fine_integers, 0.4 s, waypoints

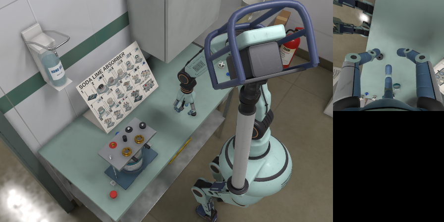R 306 17 109, 0 1 -100, 99 -14 -1, 45, tips 0 -30 147, 26 15 146, -26 15 146. Base. Camera -167 767 1283, 37 -47 -80, -78 -62 0
30634,1670,10918,-23696,-20478,-50,4465,0,-3006,14667,2625,1528,14648,-2634,1546,14630,0,0,0

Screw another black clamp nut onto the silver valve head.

29301,-4995,4951,-20244,-24025,-11,4423,0,-3081,14666,2682,1565,14650,-2643,1556,14628,5,-6,-1
